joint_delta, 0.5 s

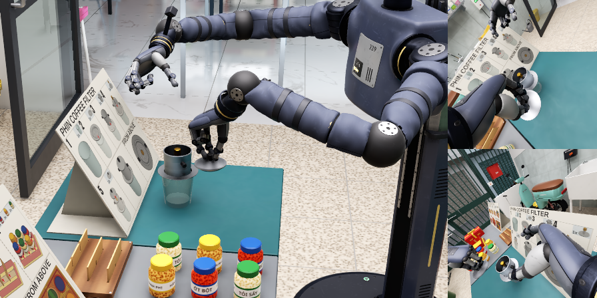R joints 73 46 -67 82 -68 38 -146, 657 -111 262, -10 87 -48, 99 11 0, 85, tips 15 -3 124, 24 96 125, 6 96 126, -10 40 66, -21 39 59. L joints 73 43 -63 91 87 -69 -16, 585 141 176, 0 0 -100, -51 86 1, 7, tips 15 -36 124, 24 -55 124, 6 -60 125, -10 -42 57, -22 -41 52. Torso joints 665. Base. Camera 1066 1636 929, -29 -86 -43, -95 31 2

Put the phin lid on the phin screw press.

R500500500500500500500501t500500500i500500500m500500500r500500499l501500499 L530464499481479485552493t499490497i499503499m500507497r500499499l501500500 B500500500
